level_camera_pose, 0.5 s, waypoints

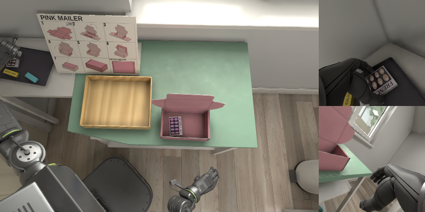R 190 981 -7, 28 89 36, 80 -43 43, 55, tips 13 6 104, 17 73 105, 4 74 106, -11 74 102, -23 74 92. L -764 1032 564, 0 98 17, 100 1 -5, 55, tips 12 -5 105, 20 -72 105, 6 -73 104, -8 -34 55, -18 -33 50. Base. Camera 1829, 0 96 28, 100 0 0
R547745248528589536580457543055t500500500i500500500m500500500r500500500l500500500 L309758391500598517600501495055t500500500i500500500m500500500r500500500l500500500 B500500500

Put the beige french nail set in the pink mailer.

R547745248528589536580457543054i500499500l499500499 L309759391501599517600500495038t501477498i499513499m499513498r500500496l501500495
